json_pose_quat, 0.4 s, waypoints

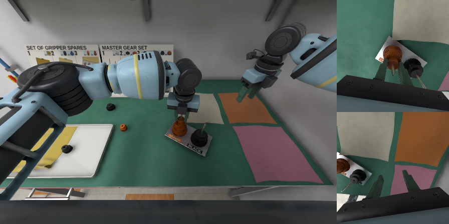R 543 -318 1003, 0 0 -100, 35 -94 0, 53. L 490 -54 928, 0 -1 -100, -17 -98 1, 29. Base. Head 0 49. Camera 191 0 1310, 66 0 -75, 0 -100 0
{"right": {"position": [0.543, -0.318, 1.003], "rotation": [0.001, 0.984, 0.175, 0.000], "gripper": 0.053}, "left": {"position": [0.490, -0.054, 0.928], "rotation": [0.004, 0.996, -0.088, -0.002], "gripper": 0.029}, "base": [0.000, 0.000, 0.000], "head": [0.001, 0.849]}

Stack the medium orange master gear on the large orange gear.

{"right": {"position": [0.544, -0.318, 1.003]}, "left": {"position": [0.491, -0.054, 0.918], "rotation": [0.004, 0.996, -0.087, -0.001], "gripper": 0.000}, "head": [0.000, 0.848]}
